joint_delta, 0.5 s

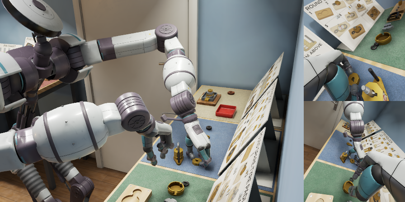R joints 113 45 -77 96 -75 66 148, 750 -87 155, 1 1 -100, 17 98 2, 11, tips 21 36 153, 23 80 155, 8 55 93. L joints 132 45 -122 104 59 -36 54, 789 144 0, 2 0 -100, -91 42 -2, 18, tips 24 -31 133, 26 -85 135, 9 -54 92. Torso joints 400. Camera 1203 -790 726, -51 76 -40, 84 54 -5

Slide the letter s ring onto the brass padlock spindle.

R498501500500500499499501t500500500i500500500m501500500 L547507504514565475465484t500490496i502512496m500500492 T501
